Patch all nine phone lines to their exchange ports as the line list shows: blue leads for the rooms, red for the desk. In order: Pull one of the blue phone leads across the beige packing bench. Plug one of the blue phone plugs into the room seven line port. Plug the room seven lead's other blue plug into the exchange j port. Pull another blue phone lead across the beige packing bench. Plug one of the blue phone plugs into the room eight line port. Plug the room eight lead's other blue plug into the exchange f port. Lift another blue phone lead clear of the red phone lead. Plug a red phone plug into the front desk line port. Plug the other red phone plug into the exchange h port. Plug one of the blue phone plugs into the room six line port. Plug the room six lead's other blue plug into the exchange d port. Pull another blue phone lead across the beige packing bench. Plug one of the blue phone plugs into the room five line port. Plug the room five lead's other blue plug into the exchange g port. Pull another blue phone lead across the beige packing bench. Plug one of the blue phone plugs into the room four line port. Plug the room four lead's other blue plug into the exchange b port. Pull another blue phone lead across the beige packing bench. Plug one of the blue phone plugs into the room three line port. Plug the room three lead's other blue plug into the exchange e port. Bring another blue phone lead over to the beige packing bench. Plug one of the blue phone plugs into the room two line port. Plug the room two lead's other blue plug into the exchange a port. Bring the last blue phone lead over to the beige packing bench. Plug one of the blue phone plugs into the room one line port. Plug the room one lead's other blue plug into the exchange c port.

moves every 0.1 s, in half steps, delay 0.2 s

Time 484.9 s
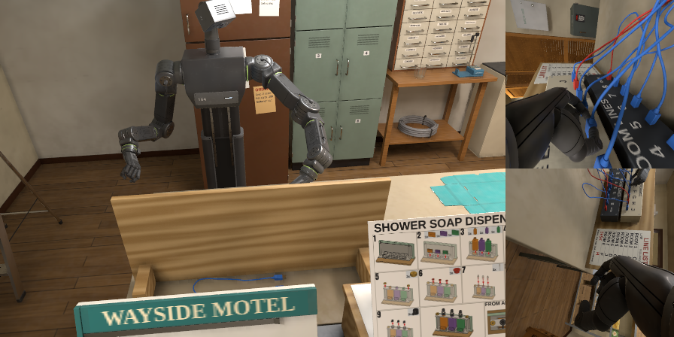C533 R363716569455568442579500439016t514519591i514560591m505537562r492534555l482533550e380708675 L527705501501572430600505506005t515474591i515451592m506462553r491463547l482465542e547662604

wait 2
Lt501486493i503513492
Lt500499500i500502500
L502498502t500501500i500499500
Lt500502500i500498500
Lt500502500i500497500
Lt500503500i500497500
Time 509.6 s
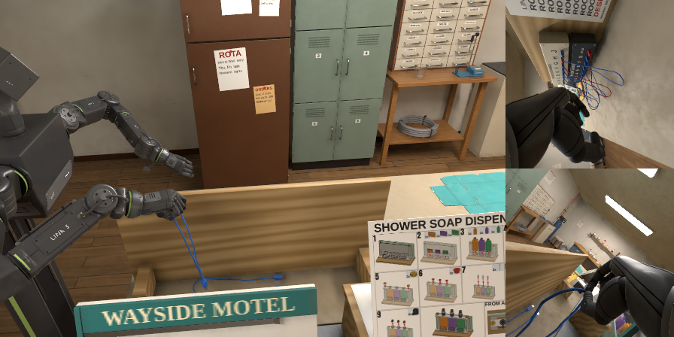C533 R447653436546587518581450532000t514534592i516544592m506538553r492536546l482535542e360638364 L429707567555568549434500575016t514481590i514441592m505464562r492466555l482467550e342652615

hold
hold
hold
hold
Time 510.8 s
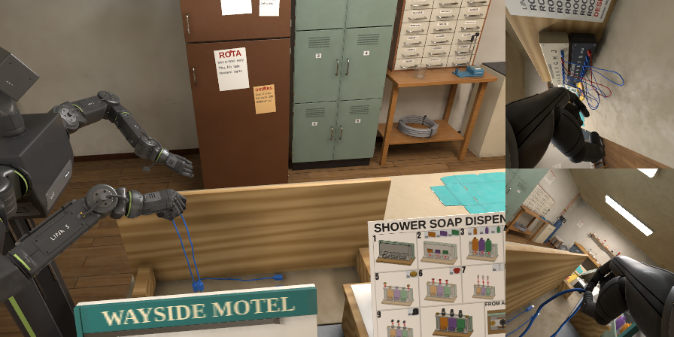C533 R447653436546587518581450532000t514534592i516544592m506538553r492536546l482535542e360638364 L429707567555568549434500575016t514481590i514441592m505464562r492466555l482467550e342652615

hold
hold
hold
hold
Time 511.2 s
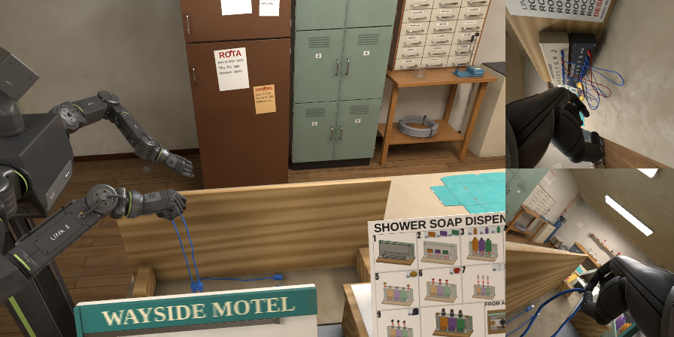C533 R447653436546587518581450532000t514534592i516544592m506538553r492536546l482535542e360638364 L429707567555568549434500575016t514481590i514441592m505464562r492466555l482467550e342652615

hold
hold
hold
hold
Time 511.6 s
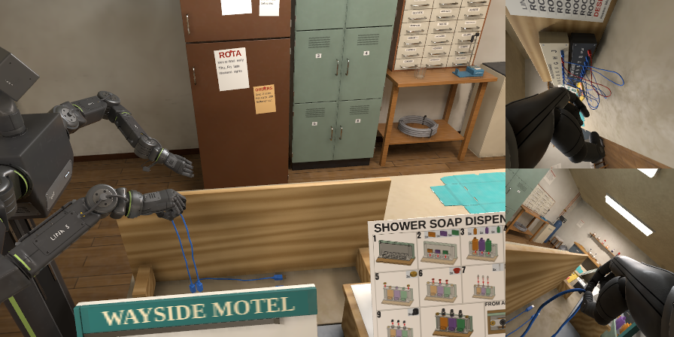C533 R447653436546587518581450532000t514534592i516544592m506538553r492536546l482535542e360638364 L429707567555568549434500575016t514481590i514441592m505464562r492466555l482467550e342652615

hold
hold
hold
hold
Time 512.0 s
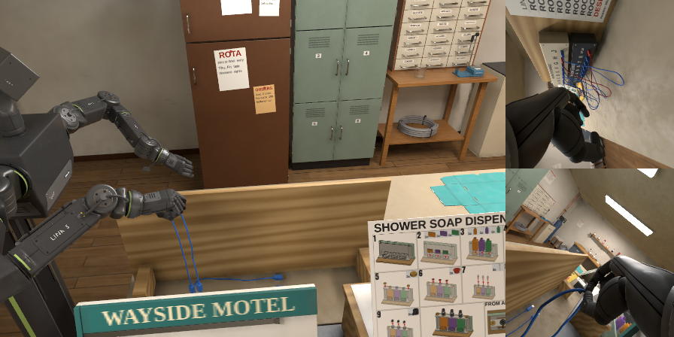C533 R447653436546587518581450532000t514534592i516544592m506538553r492536546l482535542e360638364 L429707567555568549434500575016t514481590i514441592m505464562r492466555l482467550e342652615

hold
hold
hold
hold
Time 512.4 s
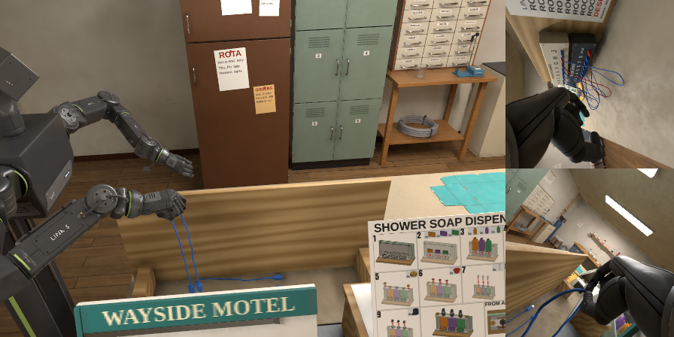C533 R447653436546587518581450532000t514534592i516544592m506538553r492536546l482535542e360638364 L429707567555568549434500575016t514481590i514441592m505464562r492466555l482467550e342652615

hold
B497504494
B493510485
B488518474
B483526463
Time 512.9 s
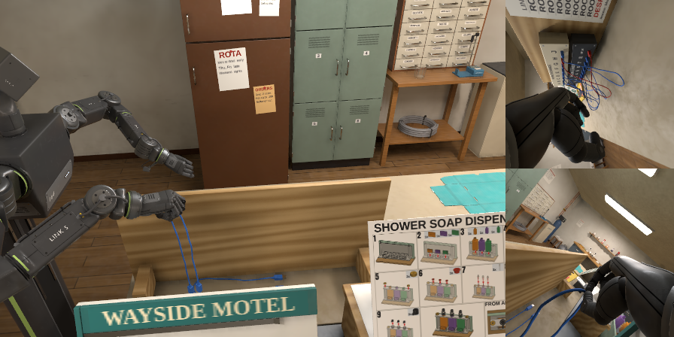C533 R445653435547587517581450530000t514534592i516544592m506538553r492536546l482535542e356638365 L430707565556568548435500576016t514481590i514441592m505464562r492466555l482467550e344652616

B478533453
B474539444
B471545436
B469550430
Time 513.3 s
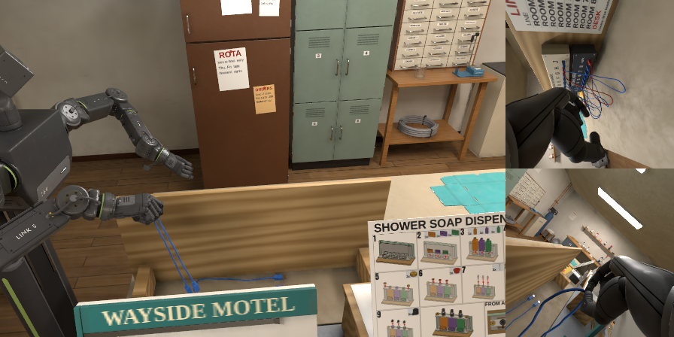C533 R428653432549587511584450519000t514534592i516544592m506538553r492536546l482535542e330638373 L430707563562568540446500584016t514481590i514441592m505464562r492466555l482467550e351651625

R499500504 B467553425
B466555422
B465557420
B465558420
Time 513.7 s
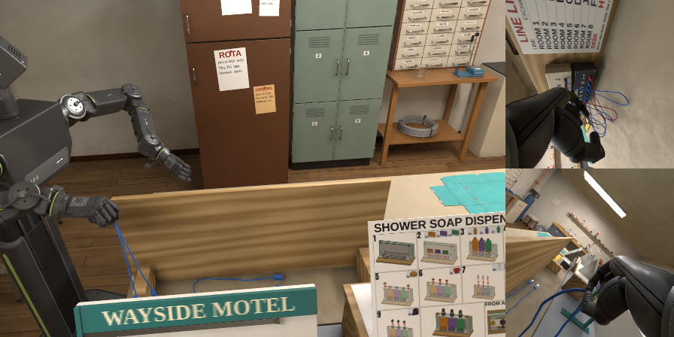C533 R399653431550587500587450501000t514534592i516544592m506538553r492536546l482535542e291638395 L430707558569568525465500594016t514481590i514441592m505464562r492466555l482467550e367652635

B466556421
B467554424
B469551429
B471546435
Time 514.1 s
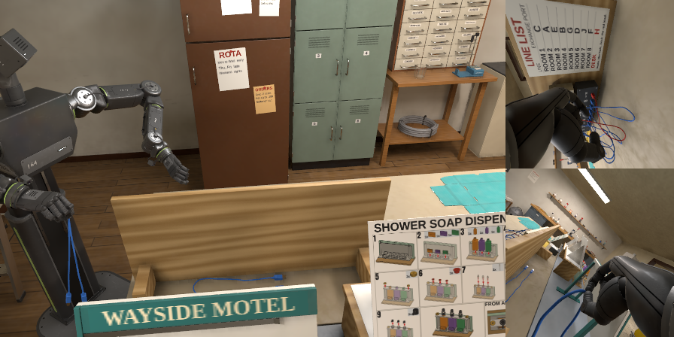C533 R369653437549587488584450480000t514534592i517544592m506538553r492536546l482535542e256638427 L429707554573568509488500599016t514481590i514441592m505464562r492466555l482467550e386652643

B474540442
B477534450
B482528460
B486521471
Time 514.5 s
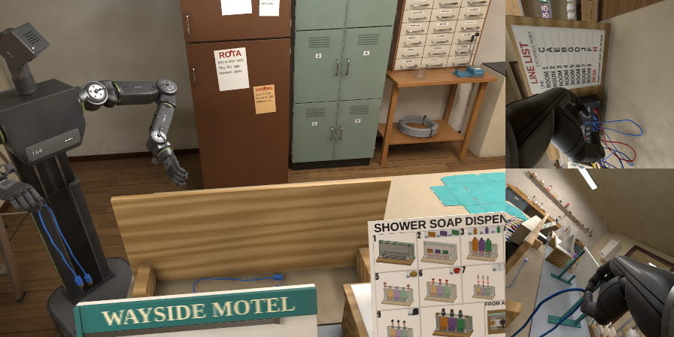C533 R348653446546587480580450466000t514534592i517544592m506538553r492536546l482535542e235638456 L428707551573568496506500600016t514481590i514441592m505464562r492466555l482467550e401652646

B491513482
B496505492
B498505495
B495511492
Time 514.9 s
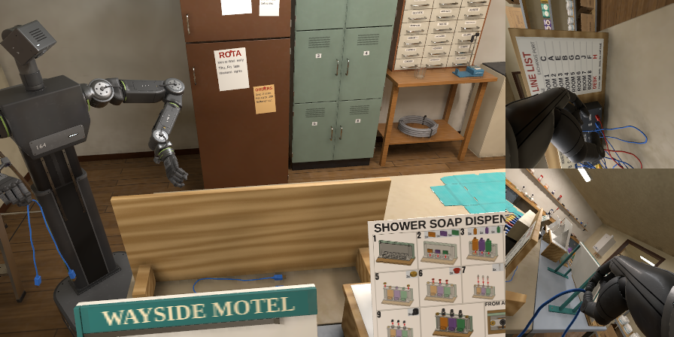C533 R342653451544587477577450461000t514534592i517544592m506538553r492536546l482535542e229638467 L427707550573568491512500599016t514481590i514441592m505464562r492466555l482467550e406652646

B490519486
B486528480
B483536474
B479543469
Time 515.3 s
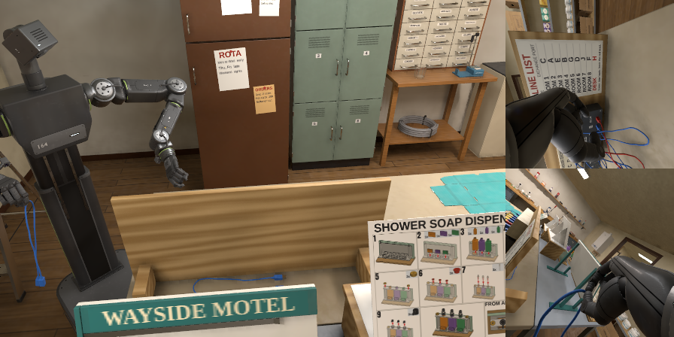C533 R339653455543587476576450458000t514534592i517544592m506538553r492536546l482535542e228638478 L428707551572568489516500599016t514481590i514441592m505464562r492466555l482467550e411651650

B476549465
B475554461
B474558458
B472561456
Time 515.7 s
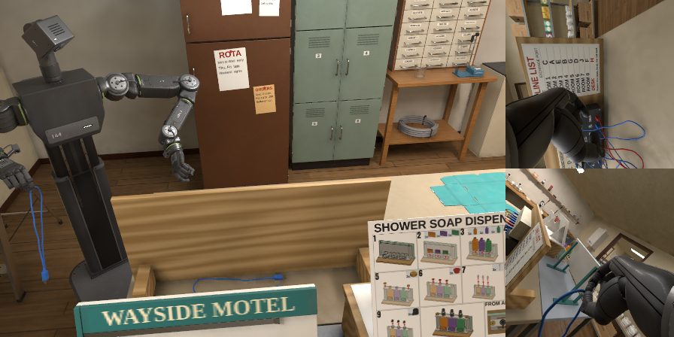C533 R334653472541587471571450450000t514534592i517544592m506538553r492536546l482535542e226638505 L433707559571568481526500597016t514481590i514441592m505464562r492466555l482467550e426652658

B470564454
B470565453
B470564454
B471562455
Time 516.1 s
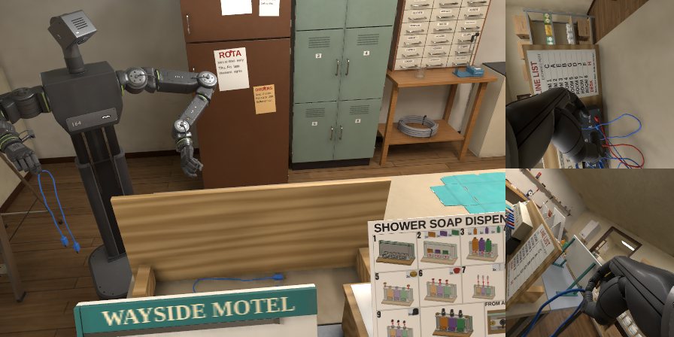C533 R331653495536587466564450441000t514534592i517544592m506538553r492536546l482535542e228638542 L440707567568568472539500592016t514481590i514441592m505464562r492466555l482467550e447652666

B472560457
B474556459
B476551463
B479545467
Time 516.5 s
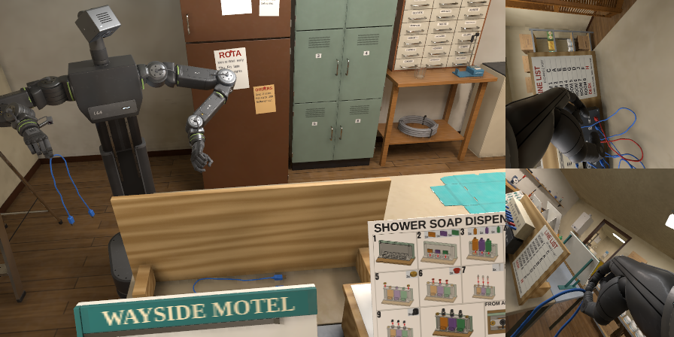C533 R331653517531587461556450434000t514534592i517544592m506538553r492536546l482535542e234638577 L449707574563568463550500586016t514481590i514441592m505464562r492466555l482467550e468652672

B482539472
B485532477
B488524483
B492515488
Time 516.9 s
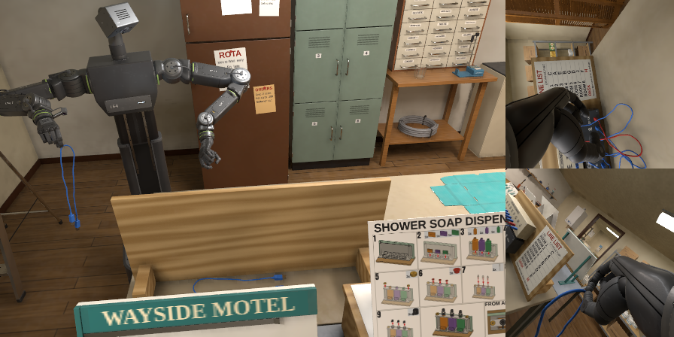C533 R332653531528587459550450429000t514534592i517544592m506538553r492536546l482535542e241638599 L455707578560568458558500582016t514481590i514441592m505464562r492466555l482467550e482652673

B496507494
B499504499
B500505500
B501510499
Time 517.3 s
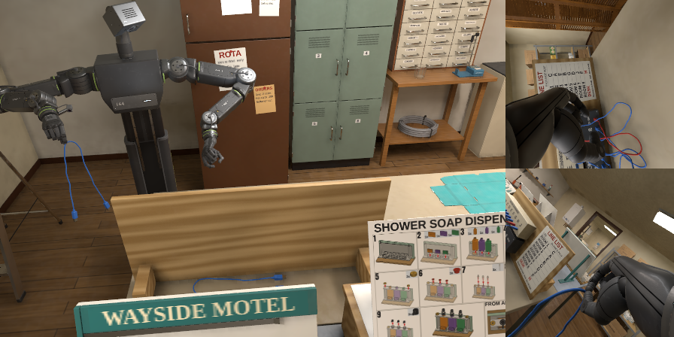C533 R332653535527587458548450428000t514534592i517544592m506538553r492536546l482535542e243638605 L456707579559568456559500580016t514481590i514441592m505464562r492466555l482467550e486652674

B501516498
B501521498
B500525498
B500529497
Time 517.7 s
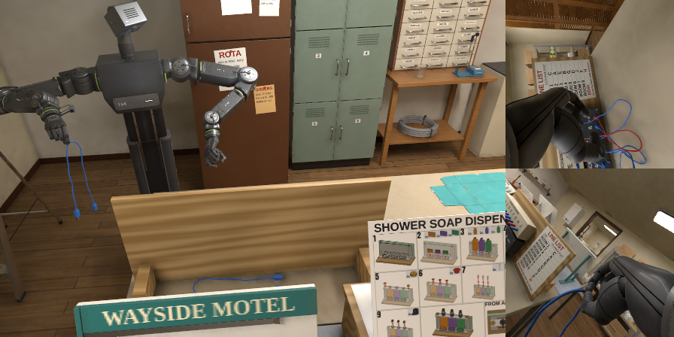C533 R337653536527587458548450428000t514534592i517544592m506538553r492536546l482535542e249638607 L461707580559568456560500580016t514481590i514441592m505464562r492466555l482467550e492652675

B501534496
B502538496
B501543496
B501547495
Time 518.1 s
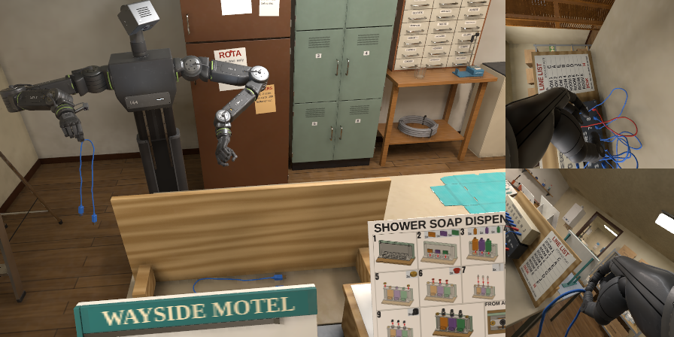C533 R349653539527587458547450427000t514534592i517544592m506538553r492536546l482535542e262638611 L474707582558568456561500580016t514481590i514441592m505464562r492466555l482467550e505652676

B502550494
B502553494
B501557494
B502560494
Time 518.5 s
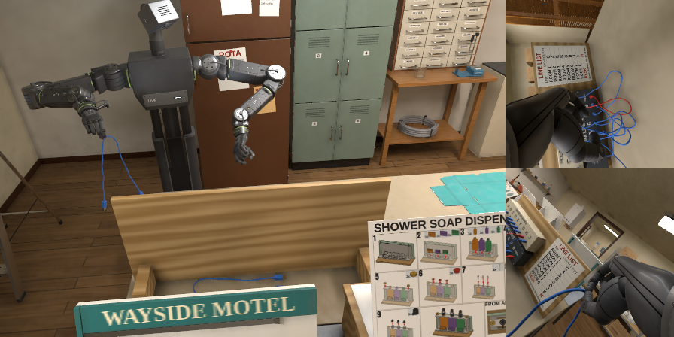C533 R369653544526587457546450426000t514534592i517544592m506538553r492536546l482535542e282638617 L494707584558568455562500579016t514481590i514441592m505464562r492466555l482467550e526652678

B502562494
B502564493
B502567493
B502569493
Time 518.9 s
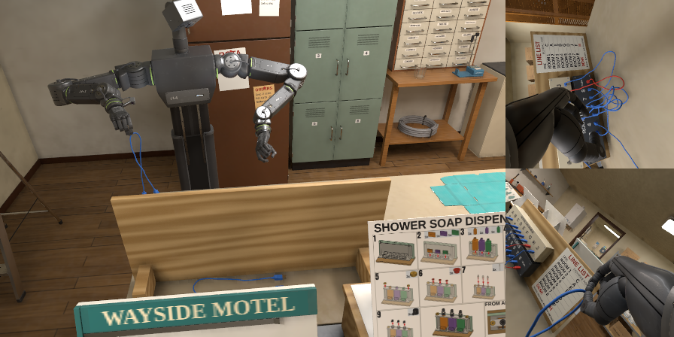C533 R392653549525587457544450426000t514534592i517544592m506538553r492536546l482535542e307638623 L518707587557568454563500577016t514481590i514441592m505464562r492466555l482467550e552652680

B502570493
B502571492
B503572492
B503572492
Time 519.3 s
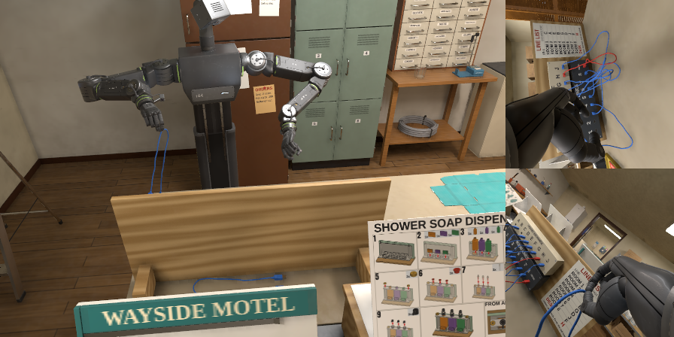C533 R419653554524587456543450425000t514534592i517544592m506538553r492536546l482535542e335638630 L545707589556568452565500576016t514481590i514441592m505464562r492466555l482467550e582652682

B502572493
B502573493
B502572493
B502571492
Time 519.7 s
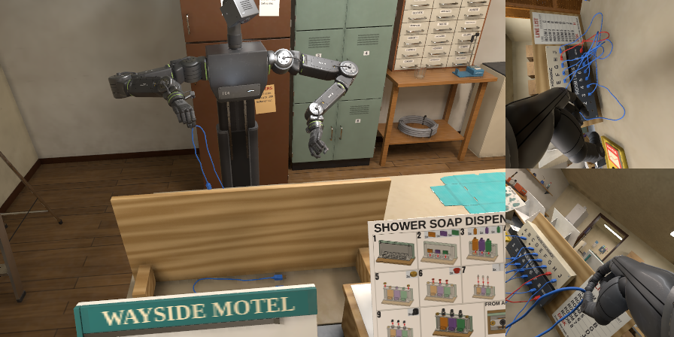C533 R446653558523587456541450424000t514534592i517544592m506538553r492536546l482535542e364638637 L574707591555568451567500574016t514481590i514441592m505464562r492466555l482467550e612652683

B502570492
B503568493
B502566493
B502564493
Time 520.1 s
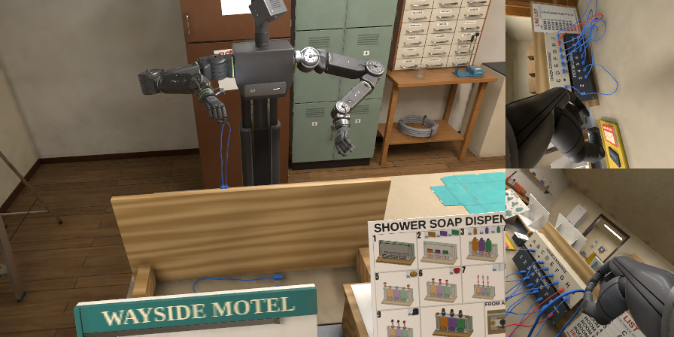C533 R473653563522587455539450423000t514534592i517544592m506538553r492536546l482535542e393638643 L601707592553568450568500573016t514481590i514441592m505464562r492466555l482467550e642652683

B502562493
B502559494
B502556494
B502552495
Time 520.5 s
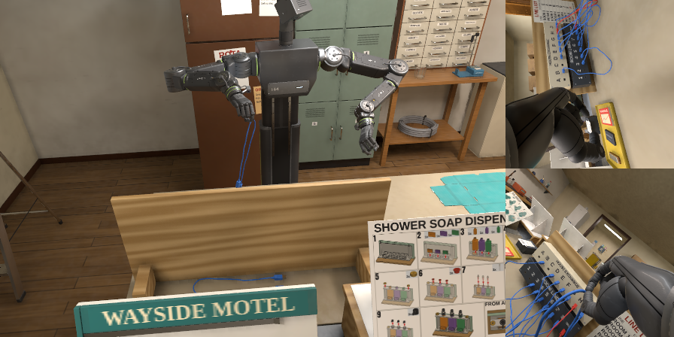C533 R497653566521587455538450422000t514534592i517544592m506538553r492536546l482535542e418638647 L626707593552568449570500572016t514481590i514441592m505464562r492466555l482467550e668652683

B501549495
B501546495
B501542496
B501537496
